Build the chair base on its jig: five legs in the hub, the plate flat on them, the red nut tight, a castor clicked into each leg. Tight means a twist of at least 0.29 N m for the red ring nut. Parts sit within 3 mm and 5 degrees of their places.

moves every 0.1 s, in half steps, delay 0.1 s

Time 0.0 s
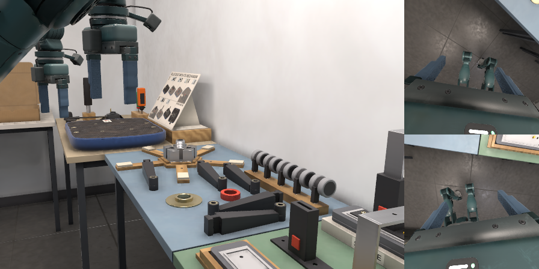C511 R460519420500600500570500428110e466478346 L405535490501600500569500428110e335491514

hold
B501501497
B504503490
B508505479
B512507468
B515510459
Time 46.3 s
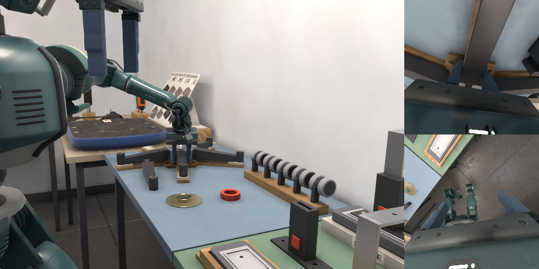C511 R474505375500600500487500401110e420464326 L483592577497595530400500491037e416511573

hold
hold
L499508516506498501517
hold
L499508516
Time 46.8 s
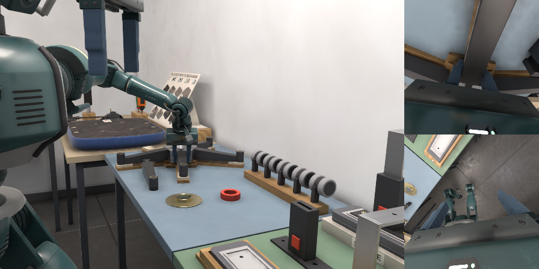C511 R474505375500600500487500401110e420464326 L483592578497595532400500491042e416511573

hold
L496498511
L496468511
L496434511
L491408507502498502500
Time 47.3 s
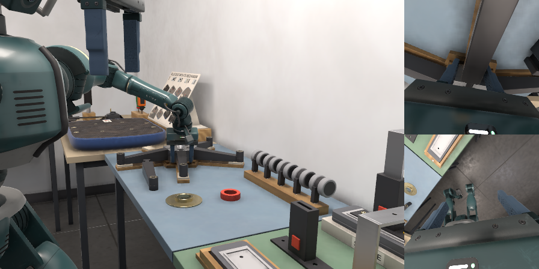C511 R474505376500600500487500401110e420464326 L483587578497595533400500491054e414510573

L482402499498496500500e465498499
L461420472488492500500e447498498
L437444447477490497500e432498494
L421472435473488496500e417496489
L414498430471486494500e408496482
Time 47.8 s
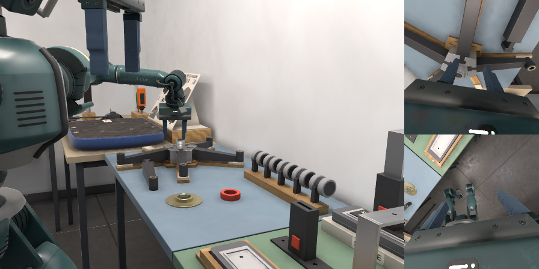C511 R474504376500600500487500401110e420464326 L473567571497598522401500485054e398509571

L419528434471486494500e415502477
L432552442475488496500
L456568462483492497500
L479568483491496497500
L493544495
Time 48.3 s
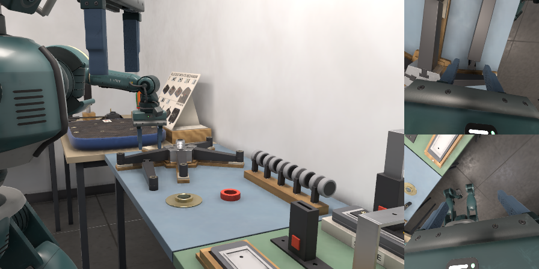C511 R474505376500600500487500401110e420464326 L456579557500600501403500475054e383509567

L498516498498500500500
hold
hold
L502530498
L501558494500502502500e520510509
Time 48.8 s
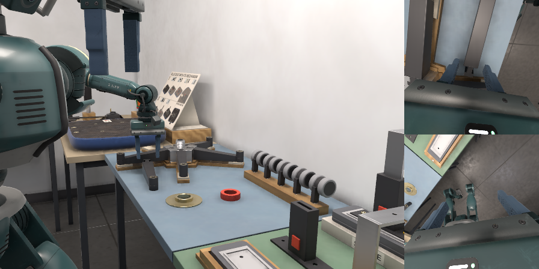C511 R474505376500600500487500401110e420464326 L455583557500600500403500475054e383508567

L499562496e520510509
L500548498
L500526500
hold
hold
